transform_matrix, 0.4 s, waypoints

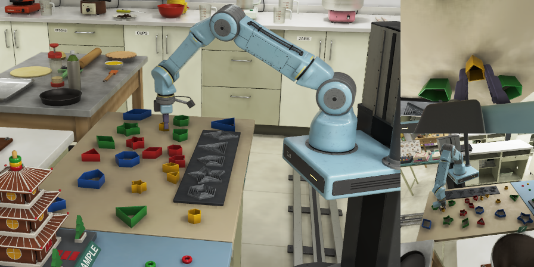R 522 -390 823, 0 1 -100, -10 -100 -1, 28. Base. Camera 919 1495 1527, -25 -90 -36, -96 27 0
matrix: 0.995 -0.096 0.005 0.522 -0.096 -0.995 0.005 -0.390 0.004 -0.006 -1.000 0.823; gripper: 0.028
base: 0.000 0.000 0.000

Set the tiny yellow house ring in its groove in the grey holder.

matrix: 0.994 -0.105 -0.003 0.520 -0.105 -0.994 0.009 -0.384 -0.004 -0.008 -1.000 0.863; gripper: 0.024
